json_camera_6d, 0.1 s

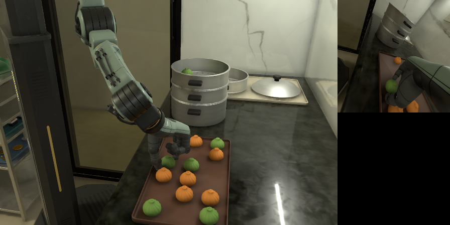R -3 130 864, 2 89 46, 69 -34 64, 29, tips 20 23 148, 20 90 150, 8 52 89, -13 48 80. Base. Camera 1336, 0 -90 -44
{"arm": {"position": [-0.003, 0.130, 0.864], "rotation": [-0.724, -0.302, 0.620, 0.690, -0.343, 0.638], "gripper": 0.029, "thumb": [0.020, 0.023, 0.148], "index": [0.020, 0.090, 0.150], "middle": [0.008, 0.052, 0.089], "ring": [-0.013, 0.048, 0.080]}, "base": [0.000, 0.000, 0.000]}

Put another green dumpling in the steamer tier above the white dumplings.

{"arm": {"position": [-0.003, 0.131, 0.864], "rotation": [-0.724, -0.301, 0.621, 0.690, -0.343, 0.638], "gripper": 0.027, "thumb": [0.020, 0.026, 0.148], "index": [0.020, 0.088, 0.150], "middle": [0.008, 0.052, 0.090], "ring": [-0.013, 0.048, 0.079]}, "base": [0.000, 0.000, 0.000]}
